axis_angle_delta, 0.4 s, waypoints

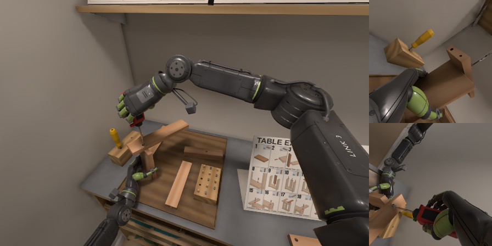R 550 48 350, 61 31 -72, -51 86 -6, 35, tips 13 20 124, 26 70 125, 3 71 125, -14 71 121, -29 69 109. L 557 40 82, 47 -88 9, -88 -48 -1, 82, tips 14 0 124, 21 -104 124, 3 -89 126, -13 -94 122, -28 -102 104. Base. Head -13 38. Camera 107 -19 636, 77 -17 -61, -22 -98 0

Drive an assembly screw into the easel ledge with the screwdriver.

right position: 0.1 -0.1 -0.9; rotation: -0.26 0.39 -0.88 1.4; gripper: 2.0; thumb: 1.7 6.0 -3.8; index: -0.6 -2.9 -1.1; middle: 0.1 -1.4 -0.4; ring: 0.1 -0.8 -0.2; little: 0.2 -0.5 -0.1
left position: 0.1 0.0 0.0; rotation: -0.18 0.36 0.91 1.2; gripper: 6.7; thumb: 0.3 -5.6 -0.9; index: 0.1 2.2 0.4; middle: 0.0 1.2 -0.1; ring: 0.0 0.9 0.1; little: -0.1 0.6 0.4
base: 0.0 0.0 0.0
